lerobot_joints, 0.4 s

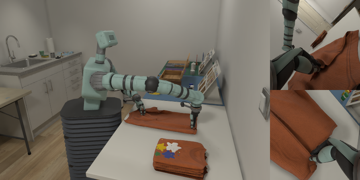R joints 96 50 -111 48 -70 71 105, 627 -331 21, -22 -41 -89, 42 78 -46, 0, tips 13 35 105, 19 41 105, 5 41 106. L joints 40 23 -61 123 31 -58 38, 340 -124 23, 19 -42 -89, -35 82 -46, 0, tips 11 -34 105, 19 -40 105, 2 -40 105. Torso joints 191. Base. Camera 197 -1399 690, 7 93 -35, 100 -9 -3
{"right_j1.pos": 96.2, "right_j2.pos": 49.8, "right_j3.pos": -111.3, "right_j4.pos": 47.6, "right_j5.pos": -69.9, "right_j6.pos": 71.3, "right_j7.pos": 104.9, "right_grip.pos": 0, "right_thumb_x.pos": 12.7, "right_thumb_y.pos": 34.6, "right_thumb_z.pos": 105.3, "right_index_x.pos": 18.6, "right_index_y.pos": 41.4, "right_index_z.pos": 105.3, "right_middle_x.pos": 4.6, "right_middle_y.pos": 41.1, "right_middle_z.pos": 105.7, "left_j1.pos": 40.1, "left_j2.pos": 22.7, "left_j3.pos": -61.2, "left_j4.pos": 122.7, "left_j5.pos": 30.9, "left_j6.pos": -57.7, "left_j7.pos": 38.3, "left_grip.pos": 0, "left_thumb_x.pos": 10.8, "left_thumb_y.pos": -33.5, "left_thumb_z.pos": 105.0, "left_index_x.pos": 18.6, "left_index_y.pos": -40.1, "left_index_z.pos": 104.9, "left_middle_x.pos": 1.8, "left_middle_y.pos": -40.1, "left_middle_z.pos": 105.3, "t1.pos": 191.4, "forward.pos": 0.0, "left.pos": 0.0, "turn_left.pos": 0.0}

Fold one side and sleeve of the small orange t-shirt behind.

{"right_j1.pos": 96.3, "right_j2.pos": 49.9, "right_j3.pos": -111.3, "right_j4.pos": 47.8, "right_j5.pos": -70.0, "right_j6.pos": 71.3, "right_j7.pos": 105.0, "right_grip.pos": 0, "right_thumb_x.pos": 16.5, "right_thumb_y.pos": 66.5, "right_thumb_z.pos": 88.3, "right_index_x.pos": 14.3, "right_index_y.pos": 19.5, "right_index_z.pos": 92.6, "right_middle_x.pos": 4.0, "right_middle_y.pos": 29.9, "right_middle_z.pos": 99.0, "left_j1.pos": 51.4, "left_j2.pos": 27.9, "left_j3.pos": -63.4, "left_j4.pos": 119.8, "left_j5.pos": 47.1, "left_j6.pos": -54.2, "left_j7.pos": 32.6, "left_grip.pos": 0, "left_thumb_x.pos": 16.6, "left_thumb_y.pos": -64.7, "left_thumb_z.pos": 88.9, "left_index_x.pos": 14.3, "left_index_y.pos": -19.8, "left_index_z.pos": 93.4, "left_middle_x.pos": 4.7, "left_middle_y.pos": -30.1, "left_middle_z.pos": 99.3, "t1.pos": 191.4, "forward.pos": 0.0, "left.pos": 0.0, "turn_left.pos": 0.0}
